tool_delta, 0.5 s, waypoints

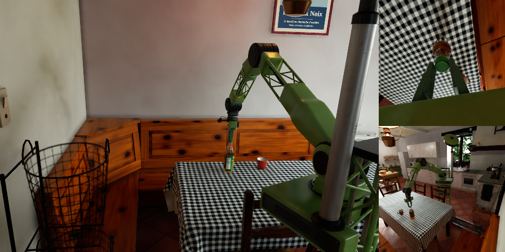R 291 633 1866, -1 100 2, 0 -2 100, 30. Base. Camera 1594, 1 28 96, 100 -3 0

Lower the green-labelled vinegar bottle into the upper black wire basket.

R500500524500500567490 B500500500
